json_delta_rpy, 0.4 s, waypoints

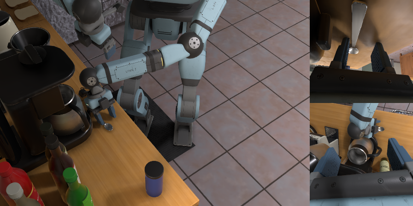R 643 -123 374, -33 -6 -94, 43 88 -21, 94. L 650 -131 19, 27 32 -91, -76 65 0, 45. Camera 1431 190 1055, -65 -11 -76, -17 99 0

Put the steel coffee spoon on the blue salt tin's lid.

{"right": {"position": {"x": 0.7, "y": -0.5, "z": 0.1}, "rotation": {"roll": 0.1, "pitch": 0.1, "yaw": -0.1}}, "left": {"position": {"x": 0.2, "y": -0.6, "z": -2.3}, "rotation": {"roll": 0.0, "pitch": -0.5, "yaw": 0.1}, "grip": 0.00}}
